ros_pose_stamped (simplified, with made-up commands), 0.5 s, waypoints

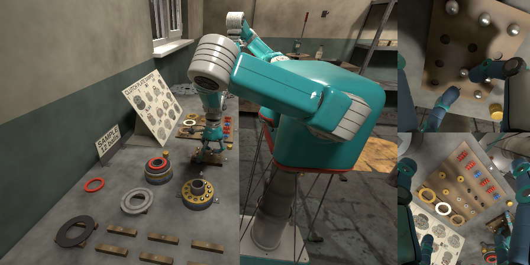R 280 -292 1152, 0 0 -100, 0 100 0, 126, tips 0 -72 123, 71 0 123, 0 71 123, -71 0 123. L 341 56 888, -1 0 -100, 87 -50 -1, 20, tips 0 17 111, 94 0 110, 0 -16 111, -90 0 114. Camera 318 713 1366, 11 -85 -51, -99 -13 1
right_pose: {position: {x: 0.2800, y: -0.2920, z: 1.1521}, orientation: {x: 0.000, y: 1.000, z: -0.001, w: 0.002}}
right_gripper: {position: 0.1261}
right_thumb: {thumb_x: 0.0000, thumb_y: -0.0715, thumb_z: 0.1233}
right_index: {index_x: 0.0713, index_y: 0.0000, index_z: 0.1234}
right_middle: {middle_x: 0.0000, middle_y: 0.0713, middle_z: 0.1234}
right_ring: {ring_x: -0.0713, ring_y: 0.0000, ring_z: 0.1234}
left_pose: {position: {x: 0.3406, y: 0.0565, z: 0.8876}, orientation: {x: -0.866, y: -0.501, z: 0.004, w: 0.003}}
left_gripper: {position: 0.0195}
left_thumb: {thumb_x: 0.0000, thumb_y: 0.0165, thumb_z: 0.1108}
left_index: {index_x: 0.0942, index_y: 0.0000, index_z: 0.1103}
left_middle: {middle_x: 0.0000, middle_y: -0.0164, middle_z: 0.1107}
left_ring: {ring_x: -0.0902, ring_y: 0.0000, ring_z: 0.1137}

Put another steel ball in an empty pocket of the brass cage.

right_pose: {position: {x: 0.2800, y: -0.2920, z: 1.1518}, orientation: {x: 0.000, y: 1.000, z: -0.001, w: 0.002}}
right_index: {index_x: 0.0714, index_y: 0.0000, index_z: 0.1233}
right_middle: {middle_x: 0.0000, middle_y: 0.0714, middle_z: 0.1233}
right_ring: {ring_x: -0.0714, ring_y: 0.0000, ring_z: 0.1233}
left_pose: {position: {x: 0.3421, y: 0.0567, z: 0.8723}, orientation: {x: -0.865, y: -0.501, z: 0.000, w: 0.003}}
left_gripper: {position: 0.0200}
left_thumb: {thumb_x: 0.0000, thumb_y: 0.0169, thumb_z: 0.1107}
left_index: {index_x: 0.0967, index_y: 0.0000, index_z: 0.1080}
left_middle: {middle_x: 0.0000, middle_y: -0.0165, middle_z: 0.1107}
left_ring: {ring_x: -0.0961, ring_y: 0.0000, ring_z: 0.1084}
